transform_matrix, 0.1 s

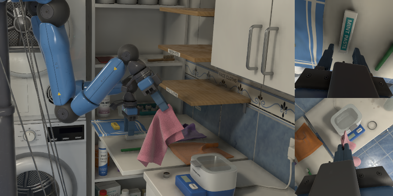R 430 -428 293, 52 -30 -80, -50 -87 0, 4. L 457 36 41, 0 -1 -100, -1 -100 1, 50. Base. Camera -122 -1687 677, 35 90 -25, 94 -35 3
right matrix: 0.693 -0.499 0.519 0.430 -0.399 -0.866 -0.300 -0.428 0.600 0.001 -0.800 0.293; gripper: 0.004
left matrix: 1.000 -0.006 -0.002 0.457 -0.006 -1.000 -0.006 0.036 -0.002 0.006 -1.000 0.041; gripper: 0.050
base: 0.000 0.000 0.000

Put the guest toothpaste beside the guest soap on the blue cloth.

right matrix: 0.692 -0.503 0.518 0.430 -0.402 -0.864 -0.302 -0.428 0.600 0.001 -0.800 0.293; gripper: 0.002
left matrix: 1.000 -0.006 -0.001 0.458 -0.006 -1.000 -0.006 0.035 -0.001 0.006 -1.000 0.036
